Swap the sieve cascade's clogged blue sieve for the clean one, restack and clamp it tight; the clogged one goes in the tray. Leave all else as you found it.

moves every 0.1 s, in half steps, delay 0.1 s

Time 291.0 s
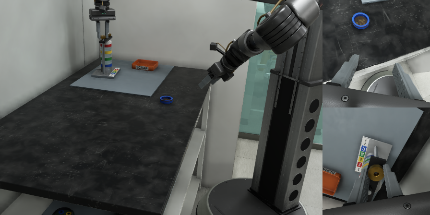C523 R436593663500600500408500461026e489494676 L550616579453576545569500572062e582543484

R500506500500524500500
R500504500500548500500
R500504500500578500500
R500504500500600500500
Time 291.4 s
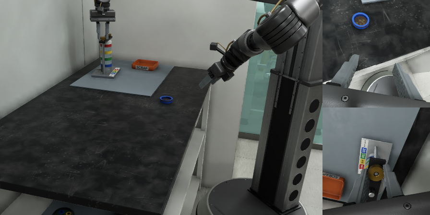C523 R436594663500600500401500483026e489496676 L550616579453576545569500572062e582543484

R500504500500610500500
R500504500500610500500
R500504500500610500500
R500504500500612500500
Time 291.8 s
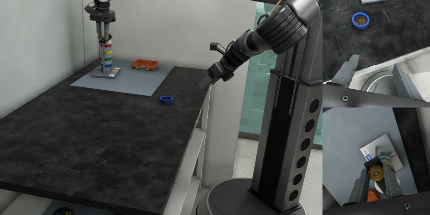C523 R436594663500600500413500549026e490498677 L550616579453576545569500572062e582543484

R500504500500610500500
R500504500500612500500
R500504500500612500500
R500504500500612500500
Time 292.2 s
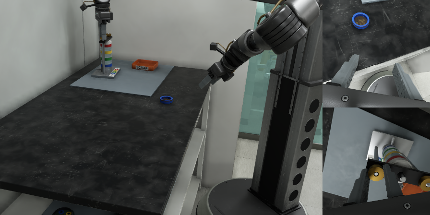C523 R436594663500600500485500599026e490503677 L550616579453576545569500572062e582543484

R500504500500610500500
R500504500500610500500
R500504500500610500500
R500504500500612500500e502502502
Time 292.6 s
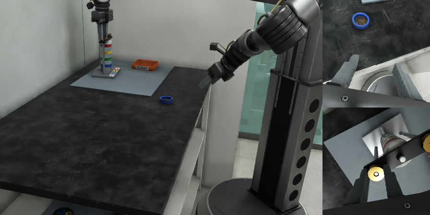C523 R436594663500600500559500580026e491506678 L550616579453576545569500572062e582543484

R500504500500612500500
R500504500500612500500e498498500
R500504500500612500500
R500504500500612500500e498500500
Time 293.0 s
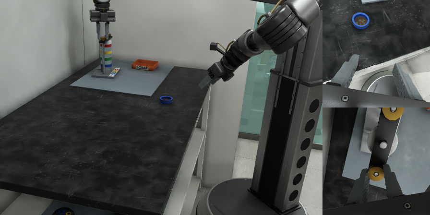C523 R436594663500600500597500523026e491505678 L550616579453576545569500572062e582543484

R500502500500612500500
R500502500500612500500e498500500
R500502500500610500500
R500502500500610500500e500502500
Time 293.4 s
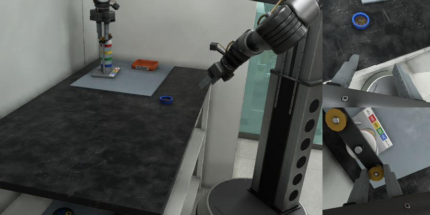C523 R436594663500600500578500437026e491506678 L550616579453576545569500572062e582543484

R500502500500610500500e496494499
R500502500500610500500
R500502500500608500500e500504500
R500502500500608500500
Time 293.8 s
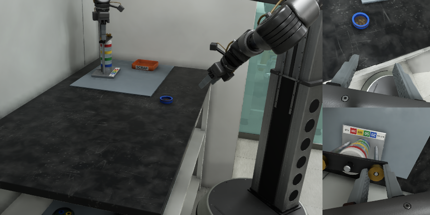C523 R436594663500600500519500402026e491505678 L550616579453576545569500572062e582543484

R500502500500604500500
R500502500500592500500
R500502500500556500500e498500498
hold
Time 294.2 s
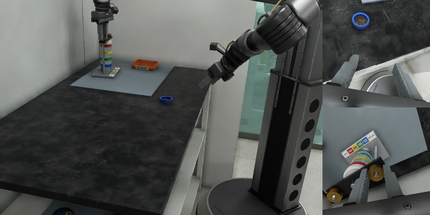C523 R436595663500600500444500417026e491507678 L550616579453576545569500572062e582543484

hold
hold
R500502500500500500511
hold
hold
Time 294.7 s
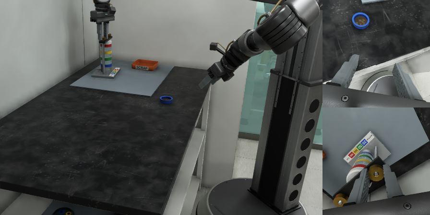C523 R436595663500600500440500420030e491506678 L550616579453576545569500572062e582543484

hold
hold
hold
R500498500500486500500
R500500500500462500500
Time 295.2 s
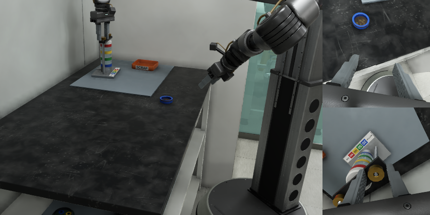C523 R436595663500600500440500420037e491507678 L550616579453576545569500572062e582543484

R500500500500434500500
R500500500500410500500
R500498500500394500500
R502498500500390500500
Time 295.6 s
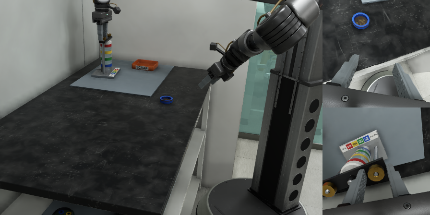C523 R436595663500600500480500402037e491506678 L549616579453576545569500572062e582543484

R502498500500390500500
R502500500500388500500
R500500500500388500500e495480497
R500500500500388500500
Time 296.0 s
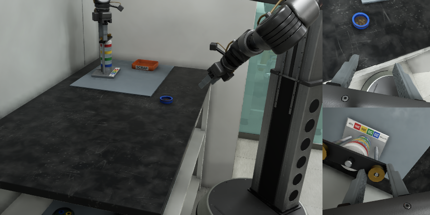C523 R436595663500600500565500424037e491502678 L550616579453576545569500572062e582543484

R500498498500386500500
R500498498500388500500
R500498500500388500500
R500500500500388502500
